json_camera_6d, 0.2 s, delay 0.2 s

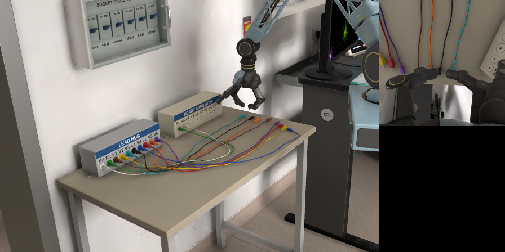R 249 -82 2056, 3 89 46, -82 -25 52, 16, tips 0 -21 158, 30 124 157, 0 18 160, -30 125 157. Base. Camera 799, -6 -92 -38
{"arm": {"position": [0.249, -0.082, 2.056], "rotation": [-0.576, 0.390, -0.718, -0.817, -0.246, 0.521], "gripper": 0.016, "thumb": [0.000, -0.021, 0.158], "index": [0.030, 0.124, 0.157], "middle": [0.000, 0.018, 0.160], "ring": [-0.030, 0.125, 0.157]}, "base": [0.000, 0.000, 0.000]}

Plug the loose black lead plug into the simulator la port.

{"arm": {"position": [0.271, -0.095, 2.090], "rotation": [-0.671, 0.385, -0.634, -0.739, -0.271, 0.617], "gripper": 0.016, "thumb": [0.000, -0.021, 0.158], "index": [0.030, 0.125, 0.157], "middle": [0.000, 0.019, 0.160], "ring": [-0.030, 0.125, 0.156]}, "base": [0.000, 0.000, 0.000]}
